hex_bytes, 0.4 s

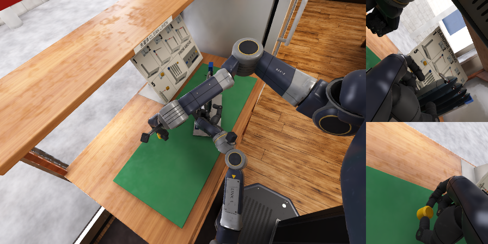R -158 622 361, 1 100 -7, -70 6 71, 8, tips 18 30 107, 18 62 109, 6 44 64, -10 41 57, -21 41 52. L 40 532 440, 16 -12 98, 99 -1 -16, 25, tips 16 -19 107, 16 -75 108, 7 -43 70, -10 -42 60, -21 -40 55. Base. Camera 695, -9 83 56, 99 10 0

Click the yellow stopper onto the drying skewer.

8635CB66178894E312FFF80080080080080080080080C7F47F58137ED8008008007868326997147DA7E8BBE7F48028058008008008007F68248017FF80C80380481A800800800
